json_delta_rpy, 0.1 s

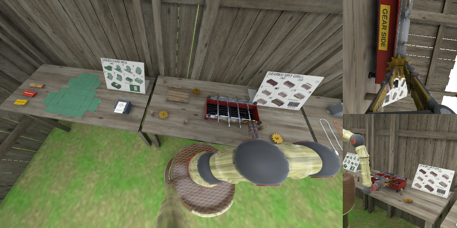R 245 -470 121, 94 -35 0, 6 15 99, 26. Base. Camera 34 174 918, 46 -8 -88, -18 -98 0

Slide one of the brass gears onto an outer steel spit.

{"arm": {"grip": 0.27}}
